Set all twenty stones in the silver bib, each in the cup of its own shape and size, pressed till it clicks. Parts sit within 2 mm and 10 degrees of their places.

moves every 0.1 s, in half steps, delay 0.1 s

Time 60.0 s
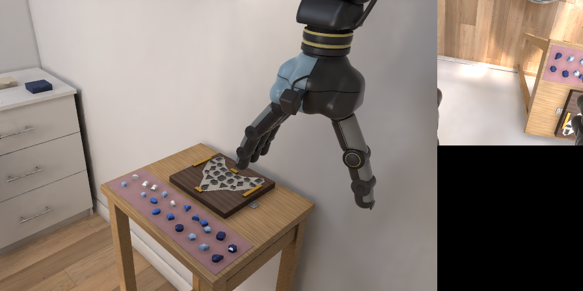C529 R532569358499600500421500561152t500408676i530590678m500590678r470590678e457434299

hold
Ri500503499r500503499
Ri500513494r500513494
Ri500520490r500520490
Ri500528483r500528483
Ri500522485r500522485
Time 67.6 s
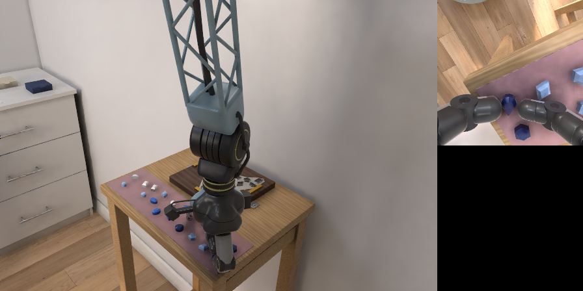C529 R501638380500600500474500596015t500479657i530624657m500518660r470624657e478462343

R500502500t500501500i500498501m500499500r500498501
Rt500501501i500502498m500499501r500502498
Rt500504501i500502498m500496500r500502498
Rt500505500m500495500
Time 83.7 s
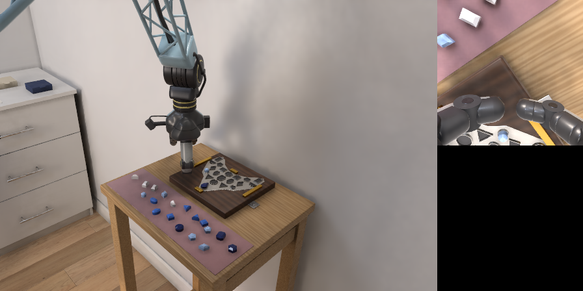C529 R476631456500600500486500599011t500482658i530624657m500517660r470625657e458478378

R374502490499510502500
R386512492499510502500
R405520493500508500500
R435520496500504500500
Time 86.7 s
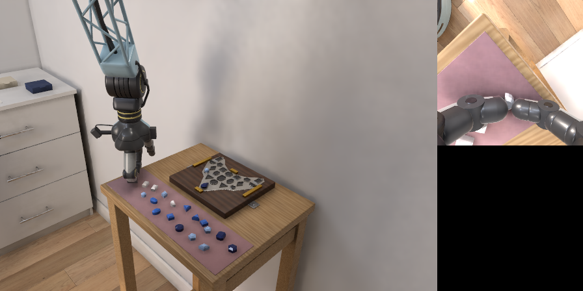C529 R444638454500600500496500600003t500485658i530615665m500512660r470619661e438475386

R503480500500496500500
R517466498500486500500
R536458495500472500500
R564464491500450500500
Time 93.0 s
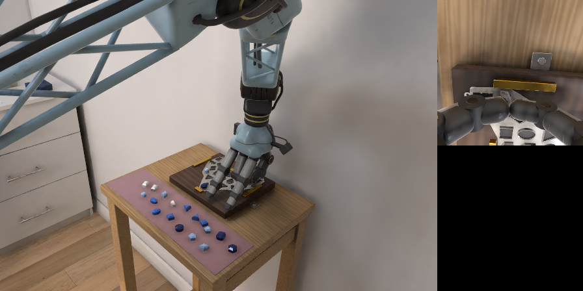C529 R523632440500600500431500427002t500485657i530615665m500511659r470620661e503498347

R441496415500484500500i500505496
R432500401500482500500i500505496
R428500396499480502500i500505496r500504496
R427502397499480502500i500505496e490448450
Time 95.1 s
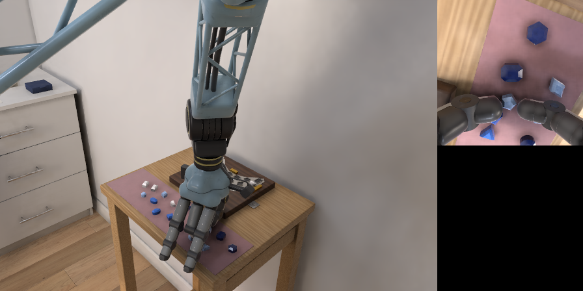C529 R496638401500600500452500412014t500480658i530622660m500517660r470620661e499477331

R500500500t500501500i500503497m500499500r500505496
Rt500505500m500496500
Rm500496500
Rt500505500m500496500
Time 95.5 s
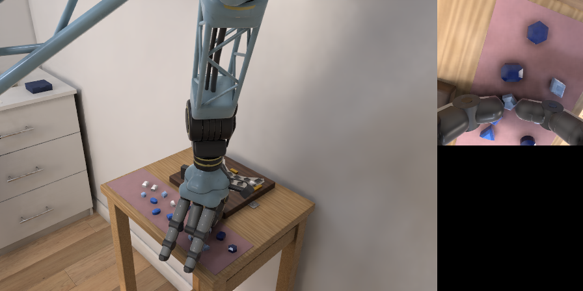C529 R496638401500600500452500412009t500482658i530621660m500515660r470622660e499477331

Rt500500499i500503497m500498499r500502498
Ri500501499r500499500
Ri500499500r500498501
Rr500499501
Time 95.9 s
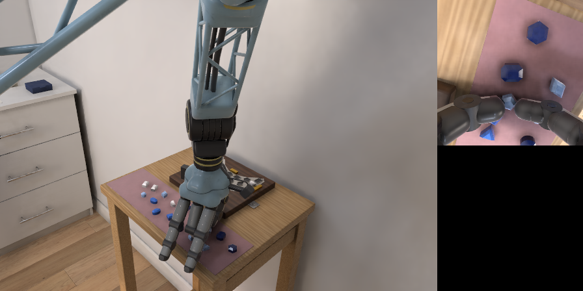C529 R496638401500600500452500412009t500482658i530620661m500515660r470620661e499477331

Rt500502499i500501499m500498499
Ri500503498r500503498
hold
R500498500
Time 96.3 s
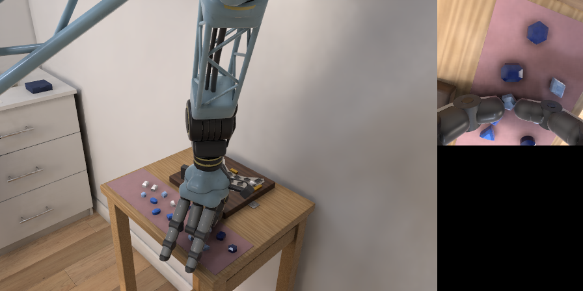C529 R496638401500600500452500412009t500482658i530618663m500515660r470619662e499477331

R500490500
R502480504500502500500
R508466516500504500500
R518460536500506500500
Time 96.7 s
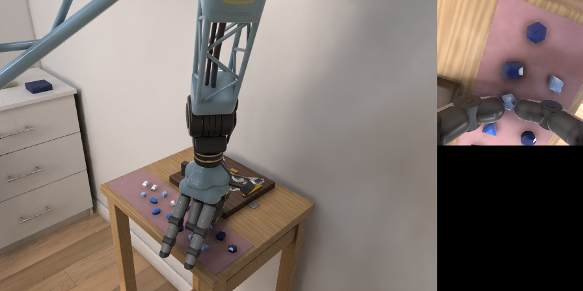C529 R496635402500600500451500413009t500482658i530620662m500515660r470620662e498476330

R534468561500510500500
R546480585500514500500
R553492600500518500500
R556498602500518500500
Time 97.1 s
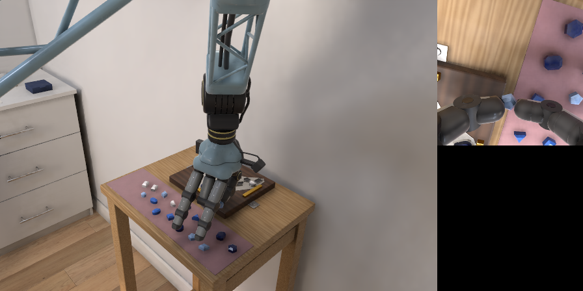C529 R504629416500600500444500417009t500482658i530620662m500515660r470620662e499478333

R556502602500518500500
R556502602501518498500
R550502593502516497500
R544502578502514497500e501552546
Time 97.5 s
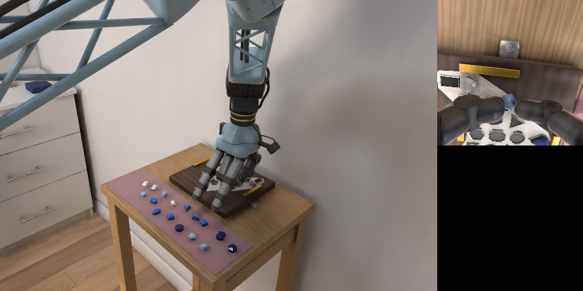C529 R516629438499600499434499425009t500482658i530620662m500515660r470620662e501490345

R529504552501510498500
R515506526
R504502511
hold
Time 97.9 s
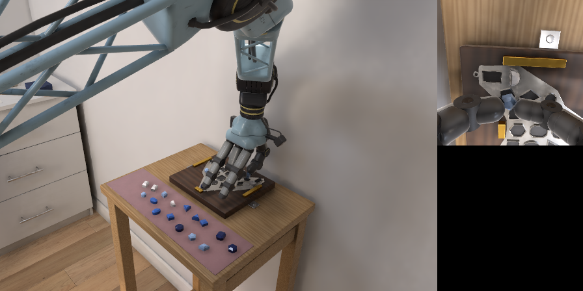C529 R521630448499600499429499429009t500482658i530620662m500515660r470620662e501499352

R501500498501502498500
hold
hold
R500502500
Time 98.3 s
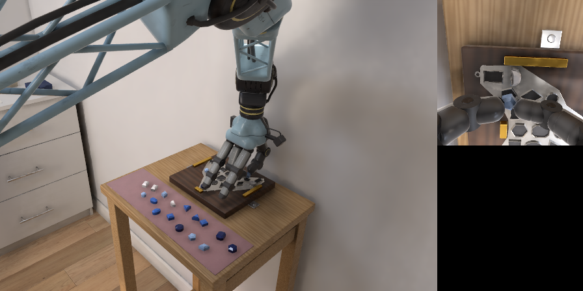C529 R521630448500600500429500430009t500482658i530620662m500515660r470620662e501499352

R500506500
R500510500
R500510500
R500510500
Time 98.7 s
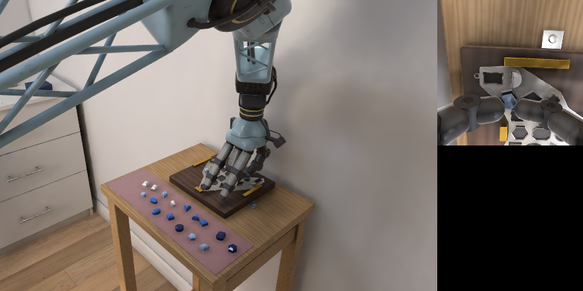C529 R521632448500600500429500430009t500482658i530620662m500515660r470620662e501500353

R498506499t500501500r500499500
R498504499m500499500r500499500
Rt500499500m500501500r500501500
Rr500501500
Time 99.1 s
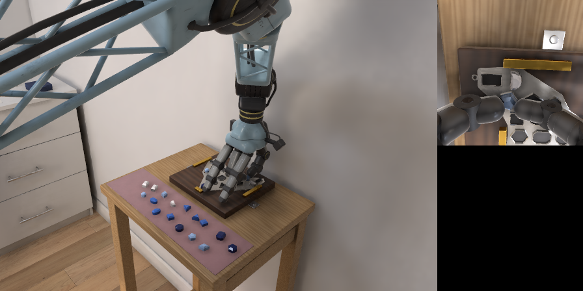C529 R521633448500600500429500430009t500482658i530620662m500514660r470618662e501500353

Rt500498500m500502500r500500501
Ri500502498m500502500r500502498
Rt500499500i500504497m500502500r500503497
Ri500504496r500505496
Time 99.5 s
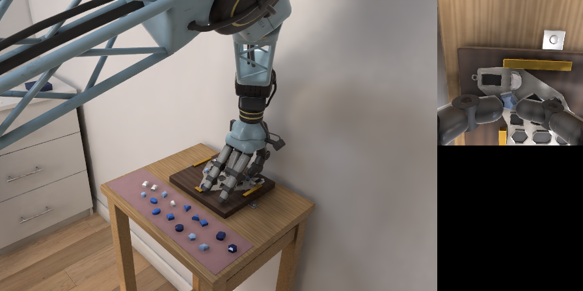C529 R521633448500600500429500430013t500480658i530621660m500517660r470618663e501500353

Ri500503497r500505496
Ri500503498r500505496
Rr500503497
hold
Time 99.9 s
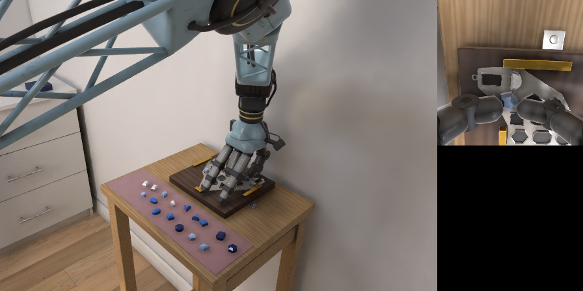C529 R521633448500600500429500430014t500480658i530622659m500517660r470623659e501500353

R502496501
R502492501t500502500m500498500
R502490501t500505500m500495500
R500490500
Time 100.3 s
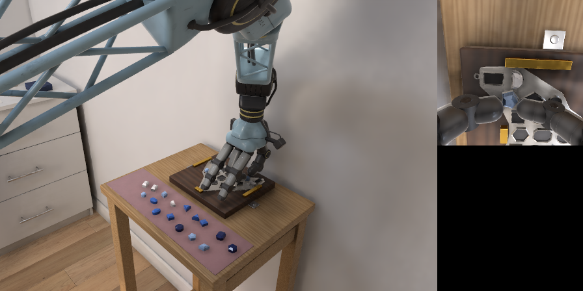C529 R521632448500600500429500430012t500481658i530625656m500517660r470625657e501500353

R500492500t500504500m500495500
R500498500t500504500m500495500
R500504500t500504500m500495500
R500512500t500504500m500495500
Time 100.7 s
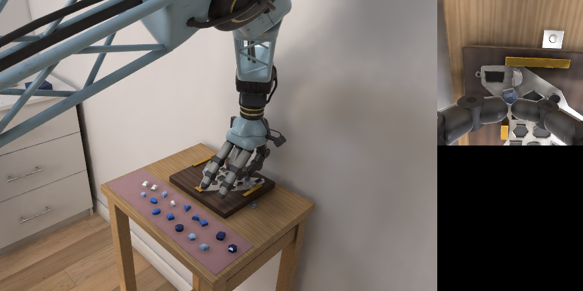C529 R521631448500600500429500430001t500486658i530625656m500510660r470625657e501499353

R500518500t500504500m500497500
R498522499t500500499i500499501m500498499r500499501
R498528499i500496504r500496504
R498530499i500494505r500494505
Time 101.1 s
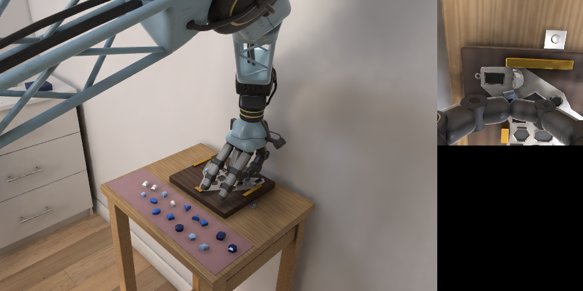C529 R521633448500600500429500430000t500488656i530625657m500508658r470624657e501500353

R498528499i500493506
Ri500496503
Ri500497503r500497502
hold
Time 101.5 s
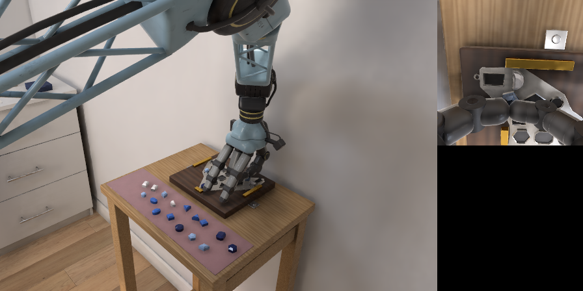C529 R521633448500600500429500430000t500488655i530618662m500508657r470618662e501501353

hold
R498518499i500502499r500499501
R498510499r500499501
R494498495t500499503i500504497m500501503r500501499
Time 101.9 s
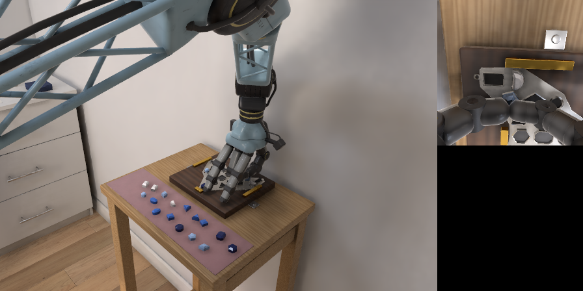C529 R521633448500600500429500430000t500487655i530617663m500508657r470616664e501501353

R483488492500502500500t500496503i500505496m500506503r500506496
R456486479500510500500t500494502i500505495m500509502r500508493
R428488466500518500500i500505496r500507494
R401494453500524500500i500504496
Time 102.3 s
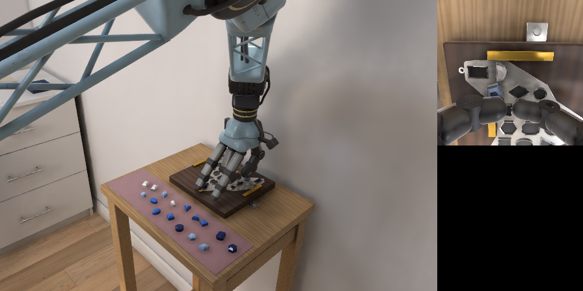C529 R515631445500600500425500433007t500483658i530621661m500514660r470622659e499496352

R385498446500528500500i500503497
R378500443499528502500i500505496
R380502440499528502500i500503497e450440503
R391512445499526502500
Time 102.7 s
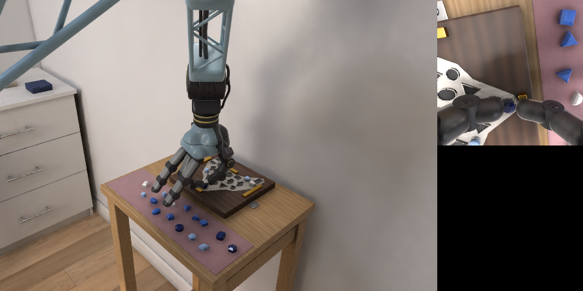C529 R490631433501600500413501450012t500481658i530621660m500517660r470624657e490481352

R407518455499522502500i500504496
R436520472499514502500i500503497
R468514486499506502500
R490508493499502502500
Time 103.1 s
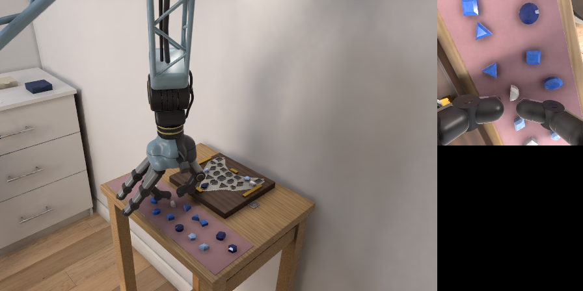C529 R473634425501600500407501463012t500481658i530620661m500517660r470624657e480472355

Ri500503497
hold
Ri500503497
R502502501i500503497
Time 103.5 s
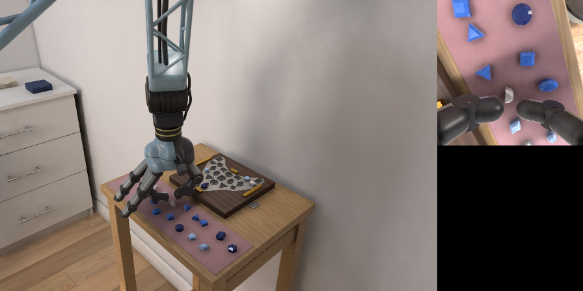C529 R473635425500600500407500463012t500481658i530619662m500517660r470624657e479473356

R500506500i500503497
R500510500i500507494
R500514500
R500514500t500502500m500498500
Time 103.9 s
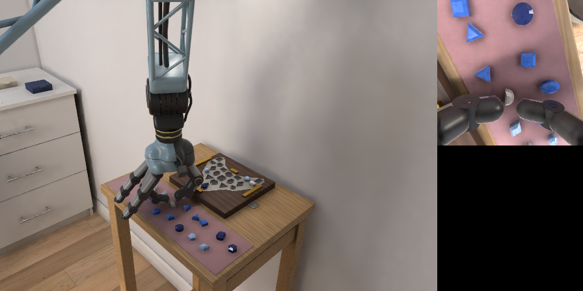C529 R473636425500600500407500463012t500481658i530620661m500517660r470624657e480473356

R500512500t500501499i500503497m500498499
R500506500t500501499i500499501m500498499r500496503
R500502500t500502500i500500499m500498500r500501500
Rt500501500i500498501m500498499r500499502
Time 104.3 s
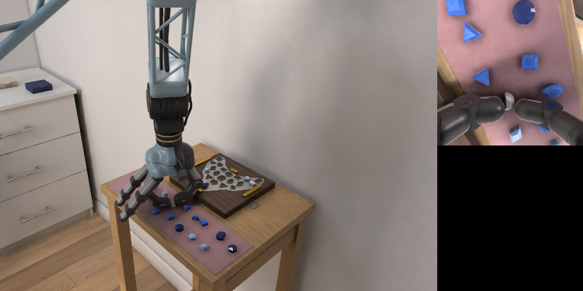C529 R473638425500600500407500463009t500482657i530624658m500515660r470623658e480475358

Ri500501499m500499500r500502499
Rt500503500m500496500
Rt500504500i500505495
Rt500504500m500496500
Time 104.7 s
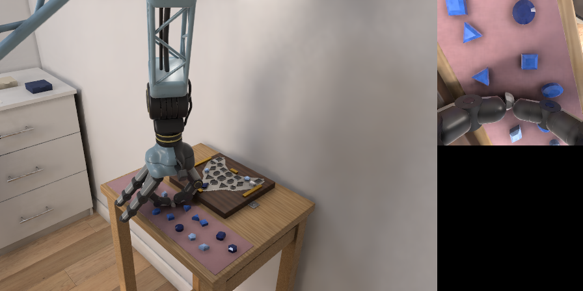C529 R473638425500600500407500463005t500484658i530622659m500512660r470624658e480475358

Rt500501500m500499500
Ri500503498m500498499r500499501
Rt500500499i500502498r500498502
Ri500501499r500497503
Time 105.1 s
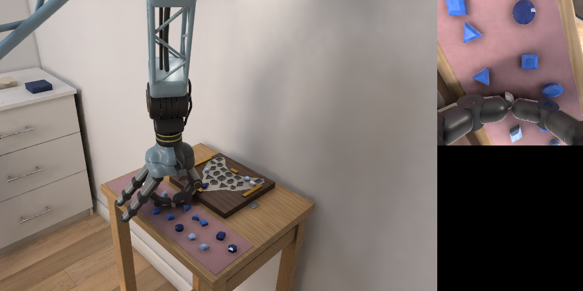C529 R473638425500600500407500463003t500485658i530621660m500512660r470624658e480475358

Rt500501499i500498501m500497499r500497503
Ri500495504
hold
R500496500
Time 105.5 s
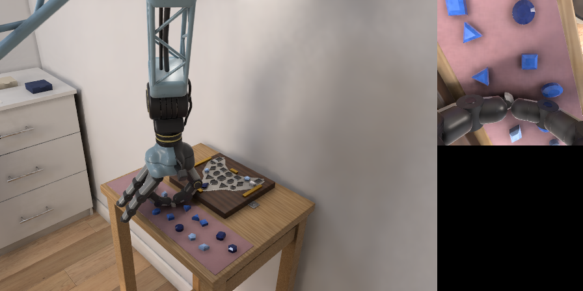C529 R473638425500600500407500463003t500485658i530618662m500511660r470620662e480475358

R502486501
R506474509500498500500
R513460522500494500500
R525462546500490500500
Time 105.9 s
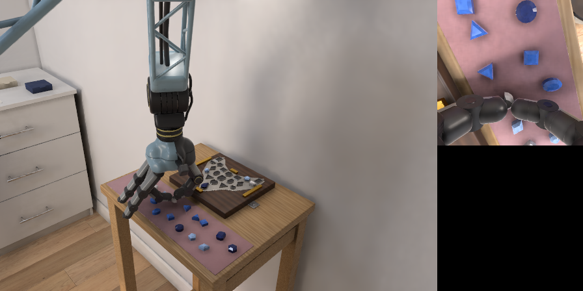C529 R474634426500600500408500462003t500485658i530616664m500511660r470619662e480474356

R537474571500482500500
R545488589499478502500
R551496599500476500500
R553500600500476500500
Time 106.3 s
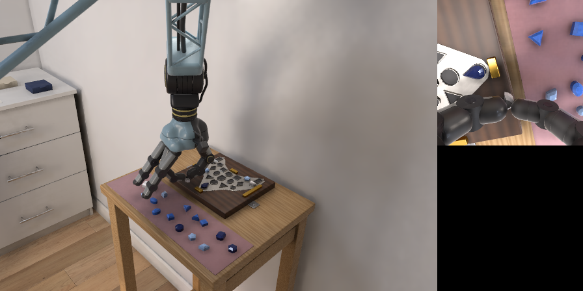C529 R482629442500600499414499450003t500485658i530616664m500511660r470619662e484479357

R551500601501474498500
R551502596501476498500
R543504585503478500500
R533504562503484500500
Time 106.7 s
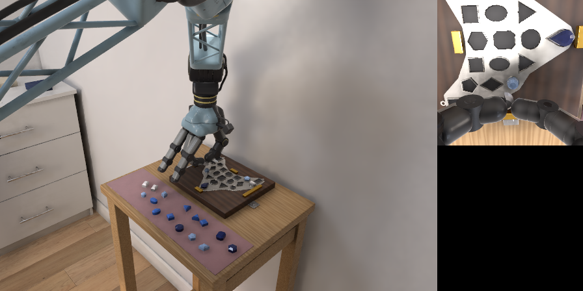C529 R493630463499600499424499435003t500485658i530616664m500511660r470619662e488495365

R519504537502492497500
R507502518502496497500
hold
R502500501
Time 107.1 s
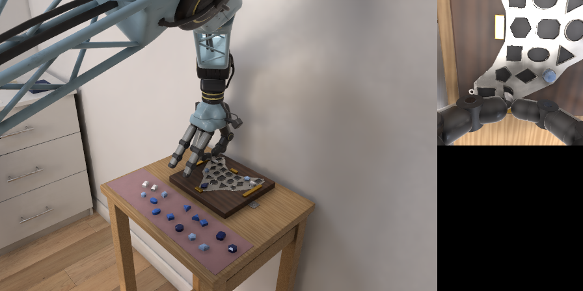C529 R496630470500600499429499430003t500485658i530616664m500511660r470619662e488503370

hold
hold
R500504497
R500508497
R500510500
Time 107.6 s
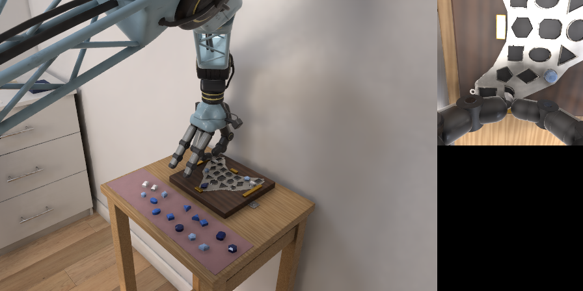C529 R497631470500600500429500430003t500485658i530616664m500511660r470619662e488503370

R500510500
R500508500
R498508499t500501500i500499500m500498499r500500499
R500504500i500499500m500499500
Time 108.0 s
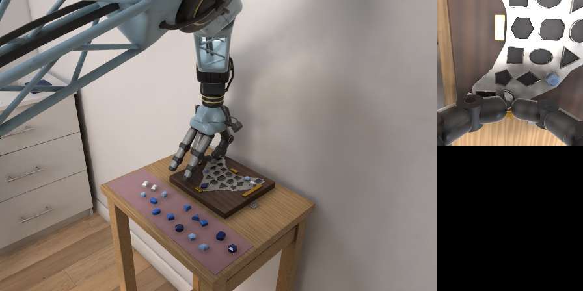C529 R497633470500600500429500430003t500485658i530616664m500511660r470619662e489504371

Rt500499500i500501500m500501500r500501500
hold
Rt500498500m500502500
Ri500500499m500503500r500503498
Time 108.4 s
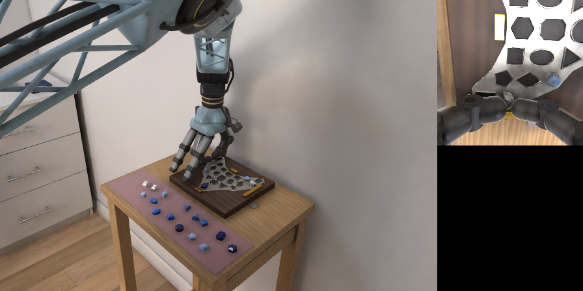C529 R497633470500600500429500430004t500484658i530618663m500512660r470617664e489504371

Rt500499500i500505496r500505496
Rt500501500i500508493r500505496
Rt500501500i500508493
Rr500503498
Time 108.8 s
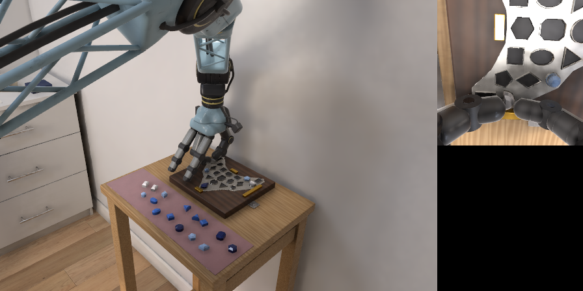C529 R497633470500600500429500430008t500483658i530618663m500514661r470622660e489504371

Ri500505496
hold
R500498500i500505496r500501499
R501494498t500502500i500502498m500498500
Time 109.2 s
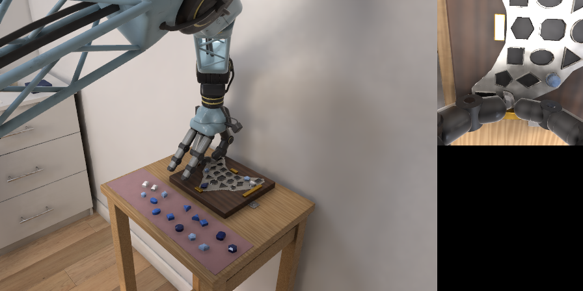C529 R497633470500600500429500430007t500484658i530623658m500514661r470623658e489504371

R501490498t500505500m500494500
R501488498
R500492500t500505500m500494500
Rt500501499m500499499
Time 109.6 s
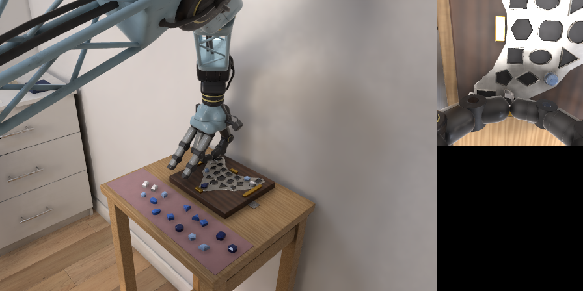C529 R497631470500600500429500430000t500488658i530622659m500510661r470623659e489503370

R500504500t500501499i500501499m500497498r500500499
R500510500i500499500m500497498r500499501
R500518500i500499501r500498501
R500522500
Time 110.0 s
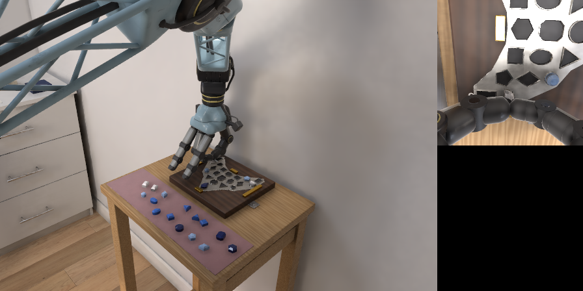C529 R497632470500600500429500430000t500488657i530619662m500509660r470620661e489503370

R500528500i500501499r500499500
R500532500r500496503
hold
Ri500498501
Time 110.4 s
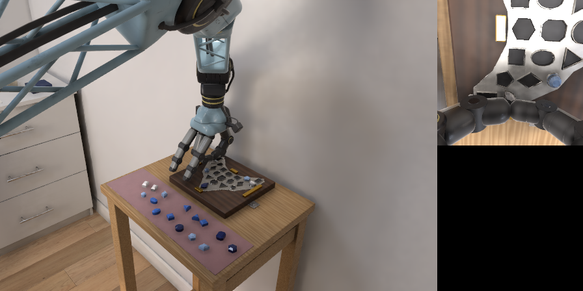C529 R497633470500600501428501430000t500489655i530619662m500509657r470618662e489504371

hold
Ri500497502
hold
R498520499
R500512497e507508498
R496500495t500497503i500502499m500501503r500502499
